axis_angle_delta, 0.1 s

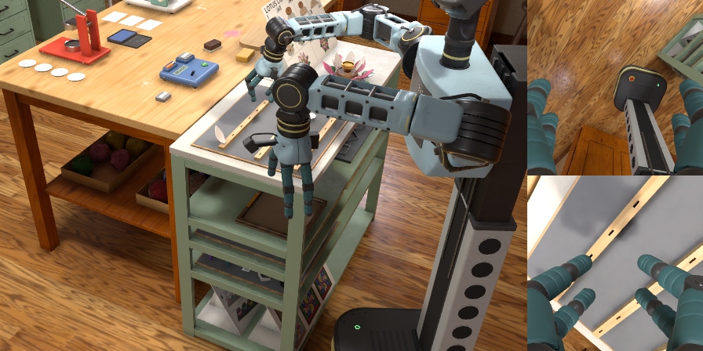R 489 -402 982, 22 -7 -97, -94 -30 -19, 40, tips 19 -28 131, 19 28 131, -19 28 131, -19 -28 131. L 431 349 1190, 0 0 -100, 24 -97 0, 112, tips 19 66 131, 19 -66 131, -19 -66 131, -19 66 131. Base. Camera 490 1308 1918, -1 -81 -59, -100 -1 3

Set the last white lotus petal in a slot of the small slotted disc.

right position: 4.3 3.5 0.0; rotation: -0.38 -0.11 0.92 19.3; gripper: 4.0; thumb: 0.0 0.0 0.0; index: 0.0 0.0 0.0; middle: 0.0 -0.1 0.0; ring: 0.0 0.0 0.0
left position: 0.0 0.0 0.0
base: 0.0 0.0 0.0
